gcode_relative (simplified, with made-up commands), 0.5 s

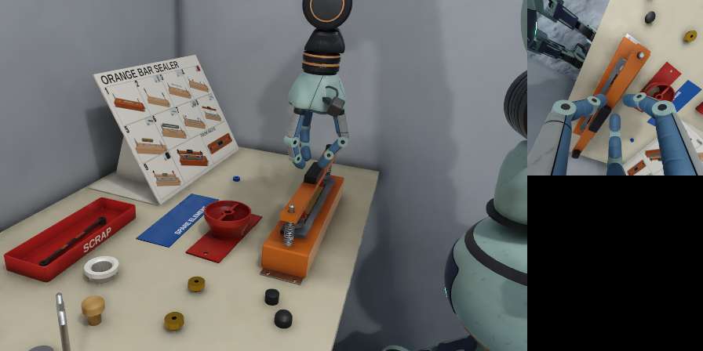R 303 78 180, 1 -2 -100, 99 16 0, 28, tips 0 -22 146, 19 11 146, -19 11 147. Base. Camera 51 748 437, 42 -82 -38, -88 -48 7

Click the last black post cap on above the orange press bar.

G91 G1 X-18.5 Y106.0 Z-30.6 A0.0 B0.0 C0.0 S28.4
